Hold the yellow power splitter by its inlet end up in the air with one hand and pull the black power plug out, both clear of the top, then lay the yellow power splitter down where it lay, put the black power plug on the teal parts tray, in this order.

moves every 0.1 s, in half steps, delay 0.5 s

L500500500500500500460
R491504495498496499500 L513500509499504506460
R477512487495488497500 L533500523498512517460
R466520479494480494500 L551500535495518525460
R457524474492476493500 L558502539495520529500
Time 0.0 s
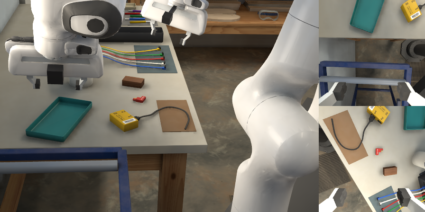C528 R513617586477596487406482530080e633521587 L449612485492596528599505511080e560519444

R452526471492474493500 L561502543494520531500
R452526471491474495500 L563502544494520531500
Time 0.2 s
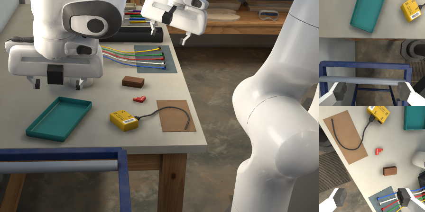C528 R512617585477596487406482529080e632521587 L450612486491596528599507510077e561519444

R455526470491474495500 L563502544495520529500
R455526470489474494500 L564502542495520529500
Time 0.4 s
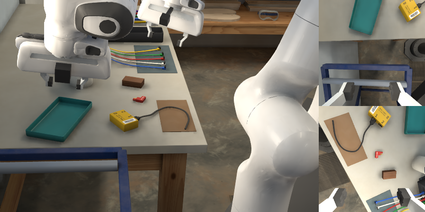C528 R509619583481597483404485523080e627523587 L455612490484595527599516503040e568520445

R454528472489474494500 L564502542495522529500
R456530471491474495500 L563502544494522531500
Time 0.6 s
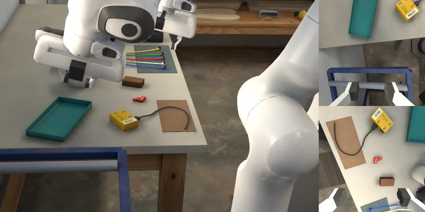C528 R504622580485597478402488513080e620525588 L462612494474593527596528495040e577521445

R457530470491474495500 L561502543494522531500
R458530472490474492500 L563502544495522529500
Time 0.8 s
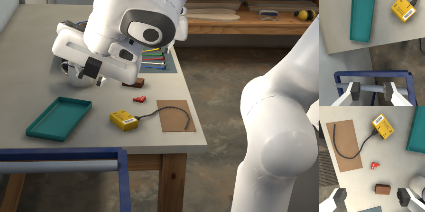C528 R499625576490596474401490503080e613529588 L469612499466590527591539488037e584523444

R458532472490474492500 L563502544495520529500
R460534469491474495500 L563502544495520529500
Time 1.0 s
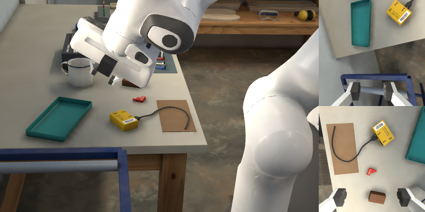C528 R494628574496595470400493493080e606533589 L476612504457586529585549480037e589525442

R462536470491476495500 L563502544495522529500
R465538469489476494500 L563502544495522529500
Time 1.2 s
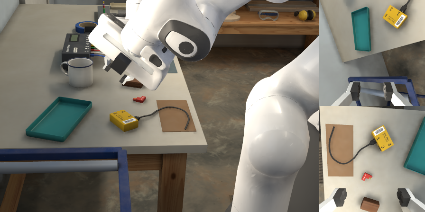C528 R489631570501594467402495483080e600538589 L482612509449581531576559472037e593526440

R470542467489474494500 L562500545494522531500
R476544469491474495500 L562500545494522531500
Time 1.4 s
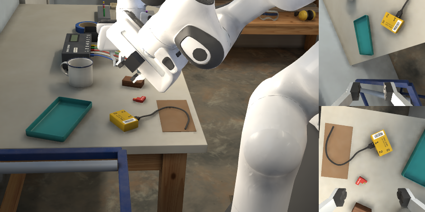C528 R484634567508593464404498473080e593544590 L489613513443575533566566465037e597528438

R485544469492476493500 L559502542494520527500
R497542473494480494500 L555500537495518525500e543536510
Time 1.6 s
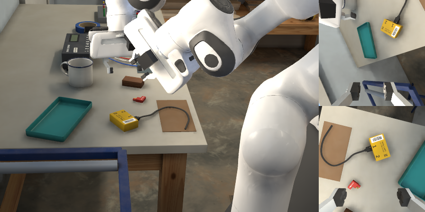C528 R480638564513592462407499464080e587552590 L496613518437569537555573459037e600530438

R502528485495488497500 L538500526497514519500e527524508
R500512496 L517502511e510510503
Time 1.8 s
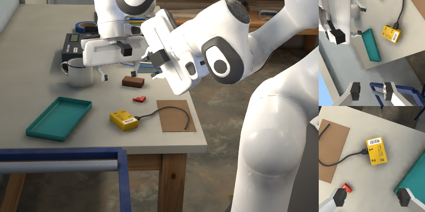C528 R477643560520590460411499455080e581560589 L503613523433561541542578453037e605533440

hold
R500500500500500500500
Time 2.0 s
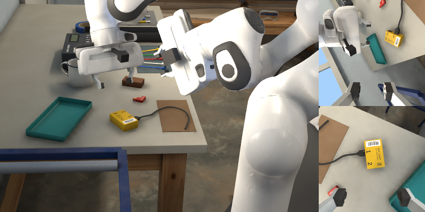C528 R475647557526588460416500446080e577569588 L510613528429555545530581449037e611538441

R500500500
hold
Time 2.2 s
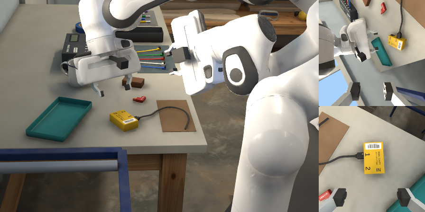C528 R476651555529587460419500441080e575574588 L515613531428550548521582447037e615541442

R502512492
R506532481500498500500
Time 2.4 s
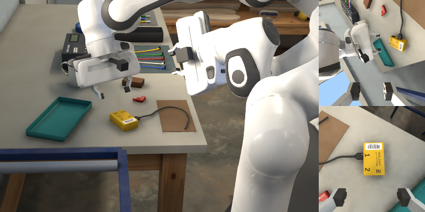C528 R475651555529587459419500441080e575574588 L515613531428549548520582446037e615541442

R513550473
R516556470500498500500
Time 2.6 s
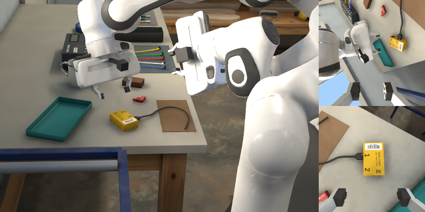C528 R475651555530587460419500441080e575574588 L515613531428550549520582446037e615541442

R516548475
R512538482500498500500
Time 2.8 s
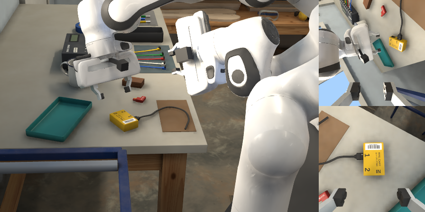C528 R475652554529587460419500441080e575574588 L515613531428550549520582446037e615541442

R505520491
R502508496
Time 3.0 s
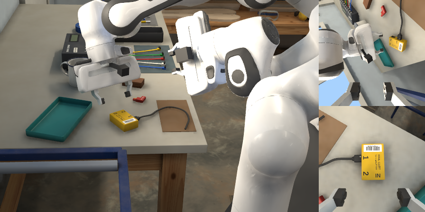C528 R477657551530586460420500441080e575576586 L515613531428550549520582446037e615541442

hold
R500498500500500500460
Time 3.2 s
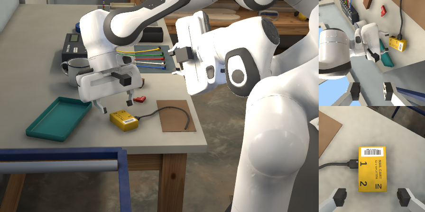C528 R479663548530586460420500440080e575576585 L515613531428550549520582446037e615541442

R500500500500500500460
R500502500500500500460
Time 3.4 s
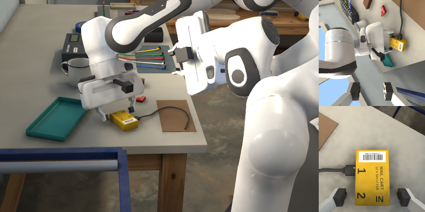C528 R479666547531586460420501440080e574577585 L515613531428550549520582446037e615541442

hold
hold
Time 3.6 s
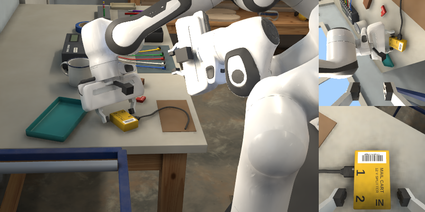C528 R480666547531586460420500440080e574577585 L515613531428550549520582446037e615541442

R500500500500500500460
R500500500500500500460
R500500500500500500490
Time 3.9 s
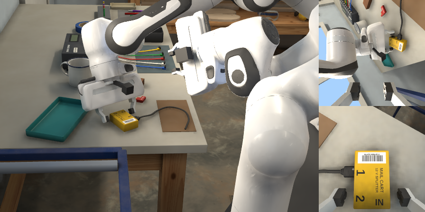C528 R480666547531586460420500440080e574577585 L515613531428550549520582446037e615541442

R500500500500500500490
R500500500500500500490
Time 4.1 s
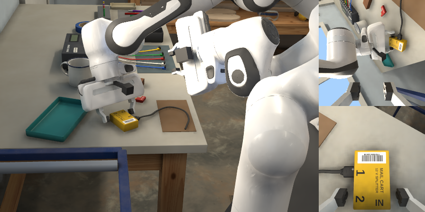C528 R479666547531586460420500440054e574577585 L515613531428550549520582446037e615541442

hold
hold
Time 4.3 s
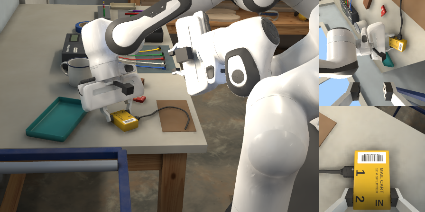C528 R479666547531586460420500440050e574577585 L515613531428550549520582446037e615541442

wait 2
R500480500496502498500
R501458498493504496500
R500444500483508493500
R504446497475512486500 L499500502
R502448501473512483500 L490506506
R501444498472512485500 L482510513
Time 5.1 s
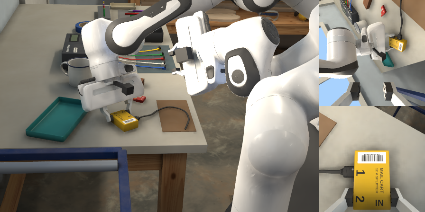C528 R480665547531586459420500440050e574577585 L515613531428550549520582446037e615541442

R503444499470512484500 L471516520500498500500
R504444500470514484500 L464522524
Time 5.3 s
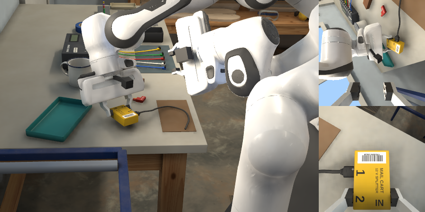C528 R480658546532583454418499442050e575574587 L515613531428550549520582446037e615541442

R502444501470514484500 L460526523501498498500
R503444499472512485500 L461524524
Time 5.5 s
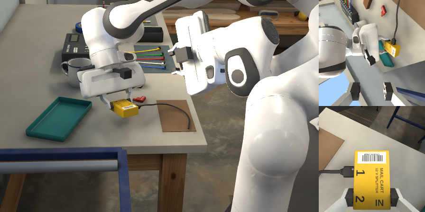C528 R480653546534576445416498446050e575575590 L514613531428550548520582446037e613540444

R504446500474510486500 L471520520500500500500
R504452500475510486500 L477516513
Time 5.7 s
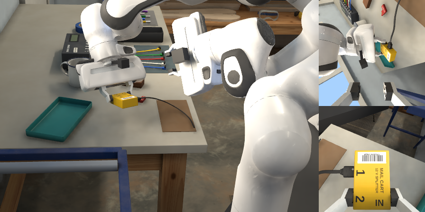C528 R480647546535568436413498451050e575575593 L511615534428549548520582446037e610538450

R503472499484506491500 L489508508
hold
